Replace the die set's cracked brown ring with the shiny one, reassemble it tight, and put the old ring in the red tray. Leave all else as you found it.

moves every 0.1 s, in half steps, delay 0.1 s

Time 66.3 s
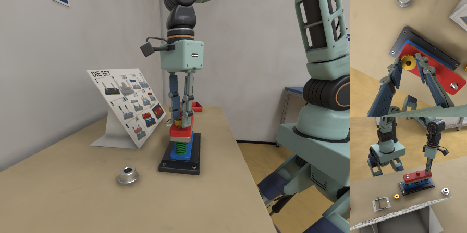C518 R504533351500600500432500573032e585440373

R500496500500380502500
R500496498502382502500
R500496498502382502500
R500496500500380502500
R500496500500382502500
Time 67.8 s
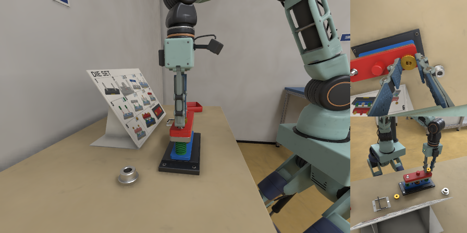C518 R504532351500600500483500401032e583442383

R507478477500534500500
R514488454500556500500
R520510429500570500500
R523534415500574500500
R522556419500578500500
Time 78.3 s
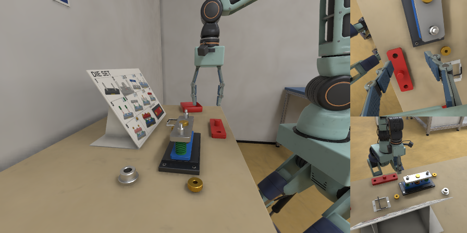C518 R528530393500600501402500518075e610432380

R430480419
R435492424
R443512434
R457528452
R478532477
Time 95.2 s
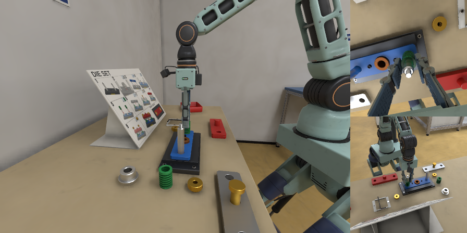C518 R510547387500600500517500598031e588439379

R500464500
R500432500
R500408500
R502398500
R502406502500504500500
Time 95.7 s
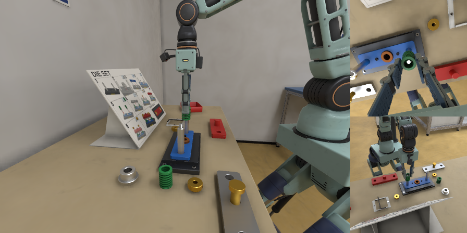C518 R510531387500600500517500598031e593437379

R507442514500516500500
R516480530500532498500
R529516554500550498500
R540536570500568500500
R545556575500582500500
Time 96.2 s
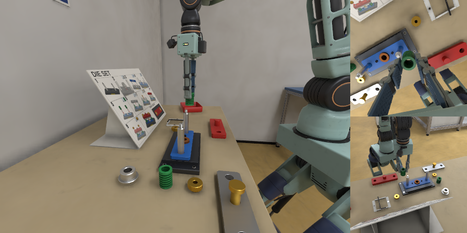C518 R514522393500600500539500592031e598435379

R540572568500590500500
R529592547500592500500
R517600526502586500500
R506594511502572500500
R502576502502554500500
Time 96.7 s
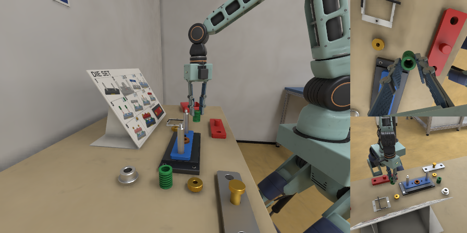C518 R523546408500600500596500527031e597436381

R500550500500530500500
R500530498
hold
R500504500
R500502500
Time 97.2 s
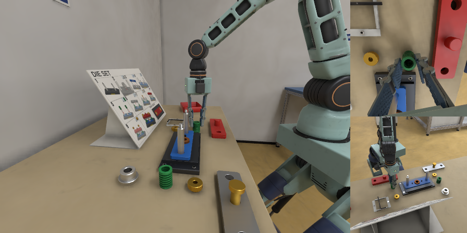C518 R523556408500600500600500508031e591438382

hold
R500504500500500500521
hold
R500502500
hold
R500496500
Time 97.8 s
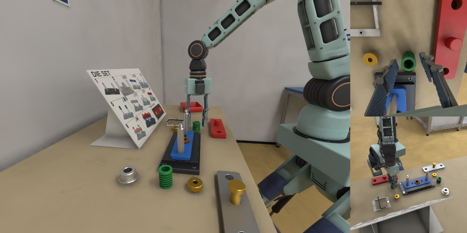C518 R523557408500600500600500508052e591438382

R500486500
R500472500
R500456502500504500500
R497450505500512500466
R483466521501532496500
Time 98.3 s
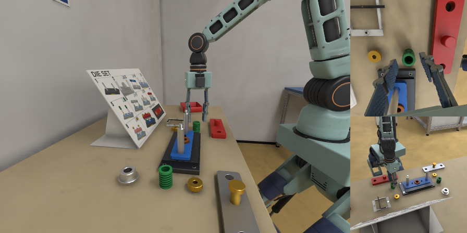C518 R523549409500600500600500506052e594437381

R467484540500556492500
R450496561500580490500e428532521
R441496575503594488500
R438496578505598489500
R438496578509602488500
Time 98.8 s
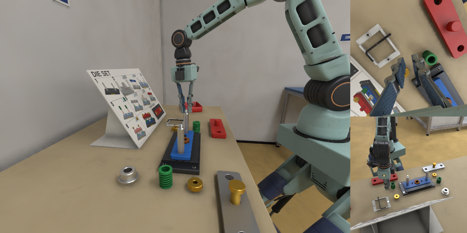C518 R511545423508600498582492443018e581443385

R440498579511602488500
R443506572513598488500
R458524552515592489500
R475540531514580491500
R488536516510556494500
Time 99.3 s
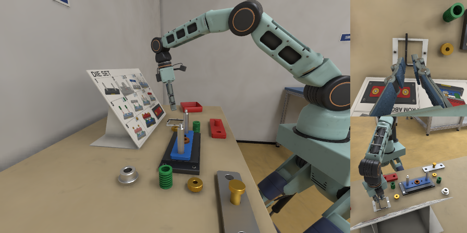C518 R498546440518598497512494401018e557464393

R496524507507532495500
R500512502504514499500
hold
R500500500
hold
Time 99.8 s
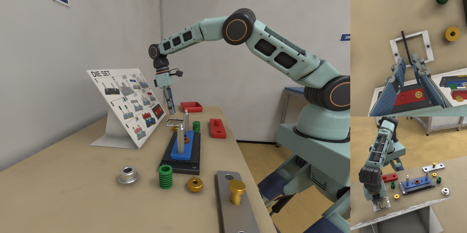C518 R496552442520598496482500402018e552470394

R500502500
R502510498
R504522499
R509536498
R509544498
R506536499
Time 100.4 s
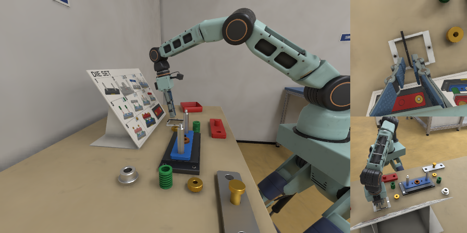C518 R497557442520598496483500402018e552471393

R504522499
R502510500
hold
hold
R500500500500500500482
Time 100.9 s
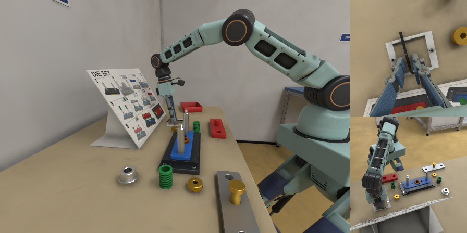C518 R498562442520598497483500402018e552471393

hold
hold
hold
hold
hold
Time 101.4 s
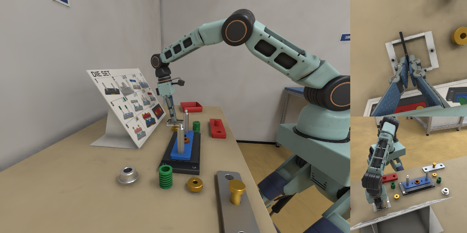C518 R498562442520598496483500402005e552471393

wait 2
R500488500498498502500
R500474500493492503500
R500462498477478509500
R500454498459462518500
R501448496452454524500
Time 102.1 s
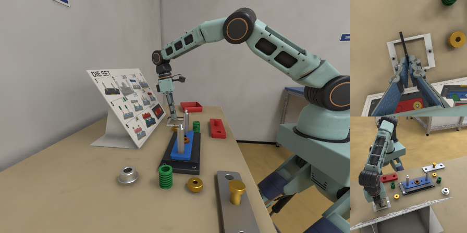C518 R498558441518598491491492401004e554469396

R500450492453452529500
R501456486454452533500
R504462480455454537500
R508470473456456542500
R510474465458458544500
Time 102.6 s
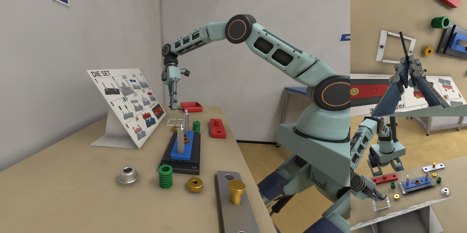C518 R498546439505591458536460416005e562468413

R511480457461462549500
R513486452462462551500
R515490448464466553500
R514492448463468555500
R515492448464472560500
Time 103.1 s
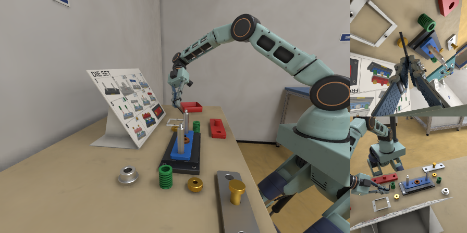C518 R502540426489565425584465458005e570466422

R513498452468476563500
R511508461470480563500
R508518473471484559500
R505520487478490546500
R501518494485496531500
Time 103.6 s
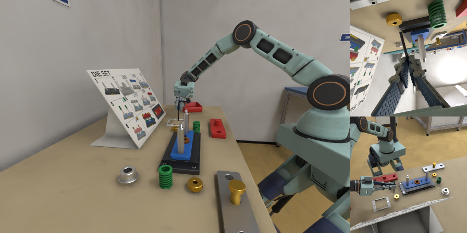C518 R505540415480533408598507481004e575472433

R501510496495498515500
hold
hold
R500500500500500500500
R500502500
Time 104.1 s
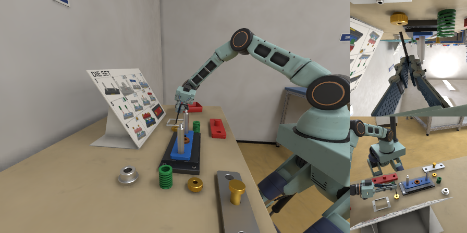C518 R505543414478521405595524483004e575476437

R500510500
R498518500
R498522500500502498500
R498522500
R498520500
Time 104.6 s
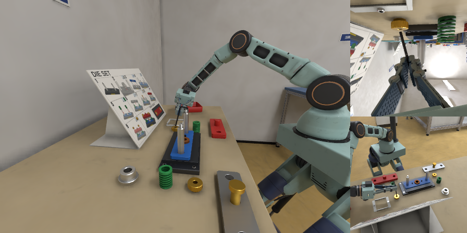C518 R505546414477520405595524482004e575478437

R496520499
R498518502
R498514502
R500508500
hold
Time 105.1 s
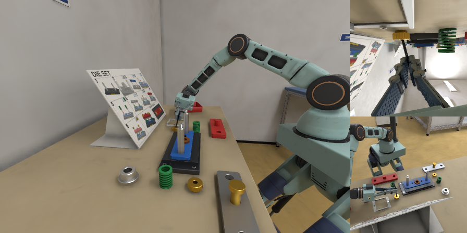C518 R504551414477521405595524482004e573481439

hold
R500502500500500500516
hold
hold
hold
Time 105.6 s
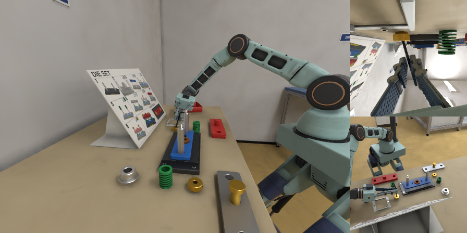C518 R504552414477521405595524482015e573482439

hold
hold
R503498507
R504496519502500502500
R507494532516498512500
R510492539537494527500
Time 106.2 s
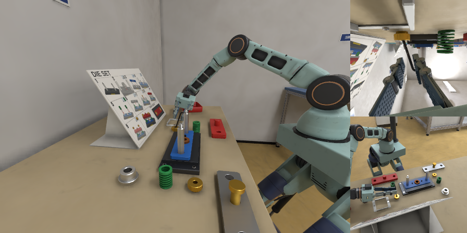C518 R505551417476522405595526482022e574482439

R510486537553490536500
R510484529561488538500
R509480516561484538500
R507476506560478536500
R506472493561474532500
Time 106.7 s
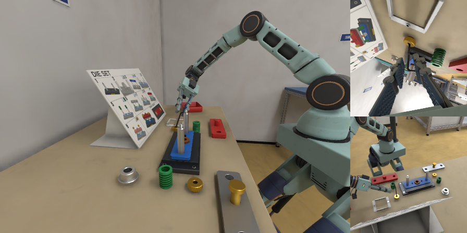C518 R507548424473555421582556510022e582463430

R505468479563472528500
R505464468562470526500
R504462464561468522500
R504462464562466518500
R504464464562464516500
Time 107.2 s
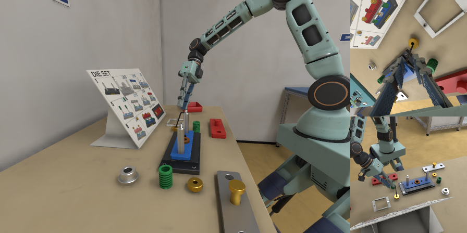C518 R509538417471586459554550568022e594442406

R503476468561462511500
R502492474562460505500
R500504484554466504500
R499512494541474501500
R500512500523486499500
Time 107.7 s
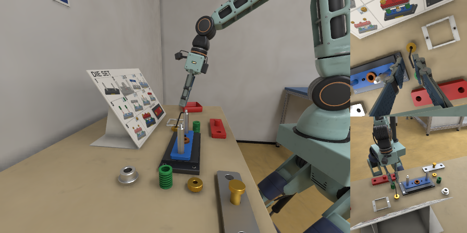C518 R509535410471596500522507597022e606434386

R500508500508494500500
hold
hold
hold
R496510499502502500500
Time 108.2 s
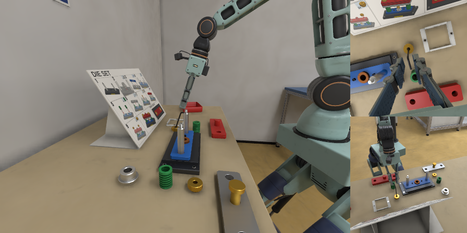C518 R509536411471596505517500599022e606433384

R494522499
R490538498502502500500
R488544499
R490536500
R493522503
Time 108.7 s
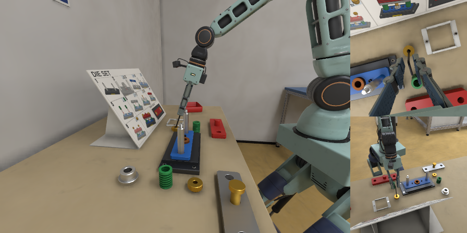C518 R507543410471595507518499598022e602435386

R498510502
hold
hold
R500498500500500500478
hold
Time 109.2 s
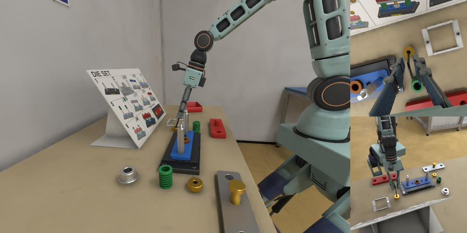C518 R507547411471595507519499598022e600435387

hold
hold
hold
hold
hold
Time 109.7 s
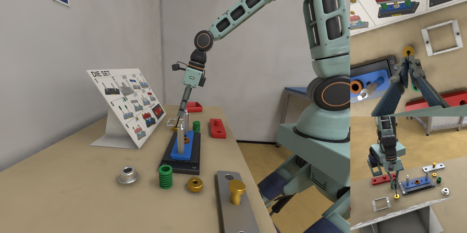C518 R507546411471595507519499598004e600435387

hold
R504486499
R509470498500502500500
R511460494496512499500
R508458490493528496500
R497462469485552495500
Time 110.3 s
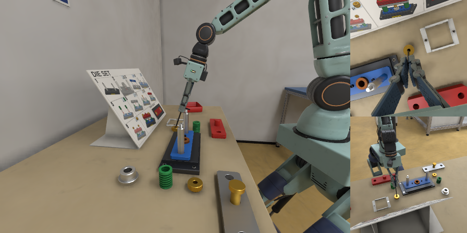C518 R508541410471595507522500597004e604434385

R482466443477576493500
R470476424475590492500
R462482412475598491500
R472486402477602491500e457512491
R489486399479604491500
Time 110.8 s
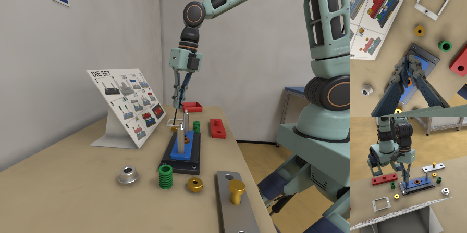C518 R502532391484599505586512550004e598436382

R510484398482606490500
R522486398484604488500
R527498414490598490500
R523510433492588490500
R514518462494566490500
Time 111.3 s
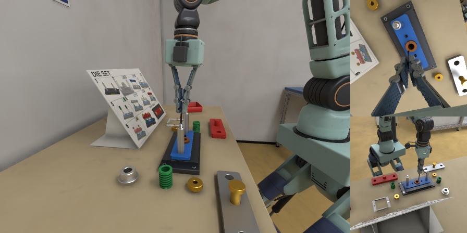C518 R506530366496600502590504458004e593437376

R505520487495540493500
R500514498498518498500
R500506498
hold
R500500500500500500500
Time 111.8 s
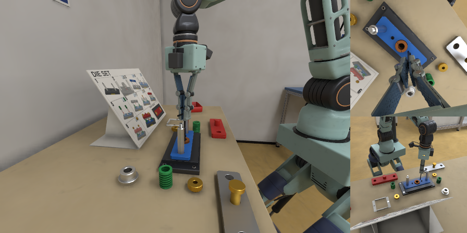C518 R507533362500600500577500436004e590438374

hold
R493504492500502500500
R489506485
R490508488498502500500
R495506497
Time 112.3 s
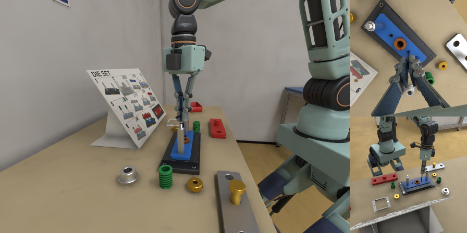C518 R505534360500600500576500435004e588439373

R500506502500500502500
R500506500
R500508500
R500510500
hold
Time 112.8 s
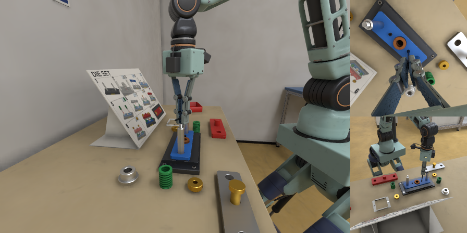C518 R505536360500600499576500435004e588439373

R500506500
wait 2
R500504500500452500500
R500504500500402500500
R500504500500384500500
R500504500500384498500
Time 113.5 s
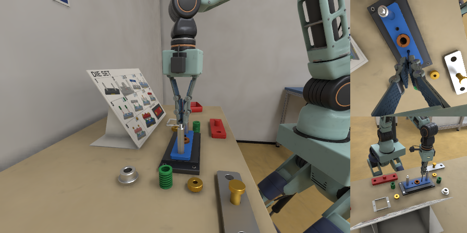C518 R505536360500600499594500465004e588439374

R500504500500382498500e493504521
R500504500500382500500
R500504502500382500500
R500504500500382500500
R500504500500382500500
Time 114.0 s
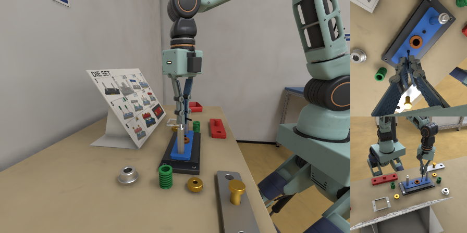C518 R505536360500600500566500575004e586440379

R500502500500380500500
R500502500500382500500
R500502500500382500500
R500502500500382500500e492506525
R498502500500384500500
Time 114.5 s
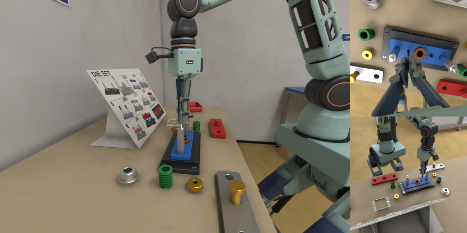C518 R505536360500600500462500593004e586440383

R498502500500382500500
R498502500500382500500
R500502500500384500500
R500502500500384500500
R500502500500384500500e493510533
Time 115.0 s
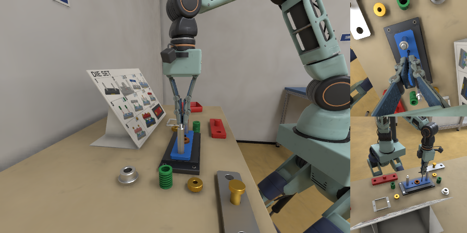C518 R505536360500600501400500509004e584442389

R498502500500382500500
R498502500498382500500
R500502500498382500500
R500502500500384502500
R500502500500390502500
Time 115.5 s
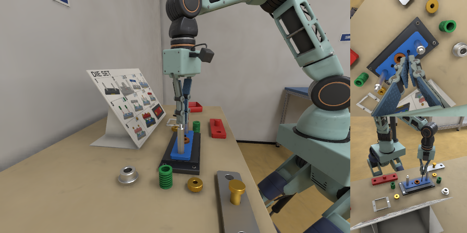C518 R505536360500600500438500421004e582445397

R498502500500432500500
R498500500
R498494500
R500486500500508500500
R500486500498548500500
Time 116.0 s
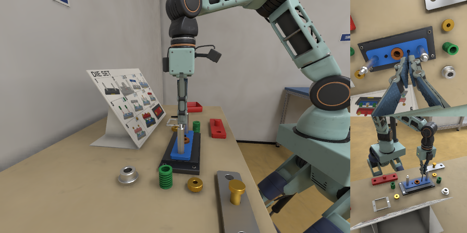C518 R505536360500600500486500401004e580447401

R500496500500592500500
R500500500500614500500
R500500500500616500500e510488472
R500500500500616500500
R500500500500616500500
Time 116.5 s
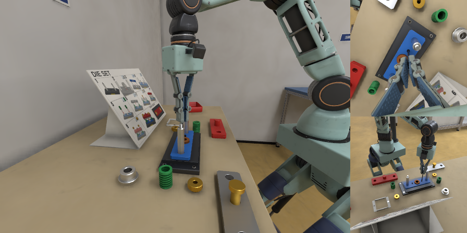C518 R505534360500600500413500450004e583444394

R502500500500616500500
R502500500500616500500
R500502500500618500500
R500500500500616500500
R500500500498616500500
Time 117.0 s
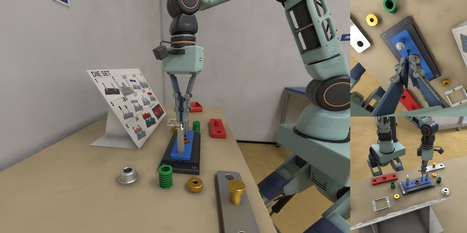C518 R505534360500600501416499555004e585441387

R500500500498616500500
R500500500500616500500e501498488
R500500500500616500500
R500500500500616500500
R500500498500616500500
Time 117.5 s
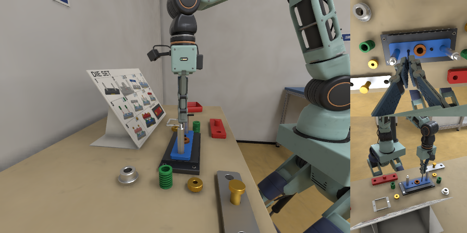C518 R505534360500600500511500599004e586440382

R500500500500616500500
R500500500498616500500
R500500500500616500500
R500500500500616500500
R500500500500618500500
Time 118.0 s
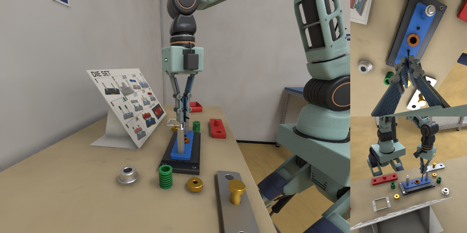C518 R505534360500600500589500546004e587440377

R500500500500618500500
R500500500500618500500e502498492
R500500500500608500500
R500502500500566500500
R500504500500524500500
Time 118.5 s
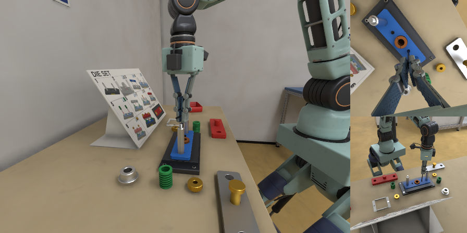C518 R505534360500600499579500438004e588439374

R500508500
R500512500
hold
hold
R500504500500452500500
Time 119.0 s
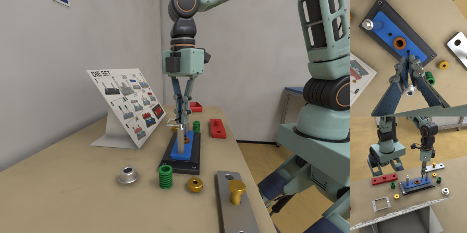C518 R505536360500600499576500435004e588439374

R500504500500402500500
R500504500500384500500
R500504500500382500500
R500504500500382500500
R500504500500380500500
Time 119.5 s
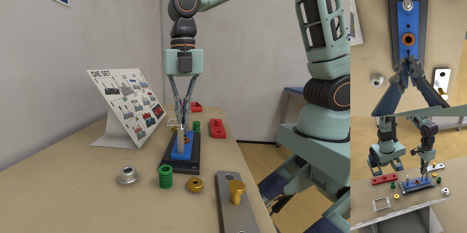C518 R505536360500600500598500519004e587439376

R500504500500382500500e493504521
R500504500500382500500
R500504502500382500500
R500504502500382500500
R500502502500380500500
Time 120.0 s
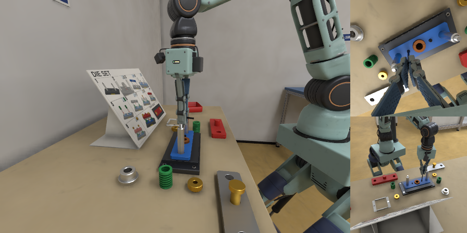C518 R505536360500600500538500592004e586440381

R498502500500382500500
R498502500500382500500
R498502500502382500500e492506525
R500502500500382500500
R500502502500382500500
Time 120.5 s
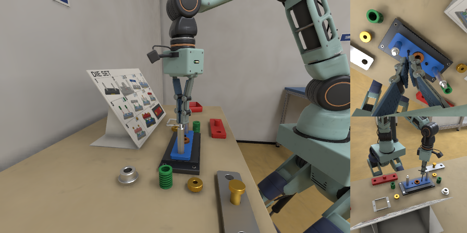C518 R505536360500600501427499568004e585441386

R500502500500380500500
R500502500500380500500
R498502500500382500500
R498502500500384500500
R498502500500382500500e489514539
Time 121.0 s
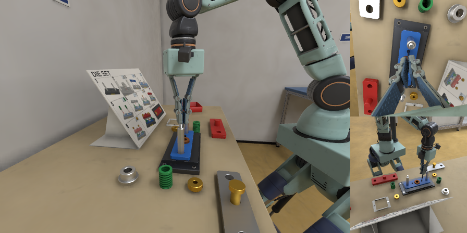C518 R505536360500600501403500476004e583443392

R500502500498382500500
R500502502498382500500
R500502500498390500500
R498502500500430500500
R500500500500474500500
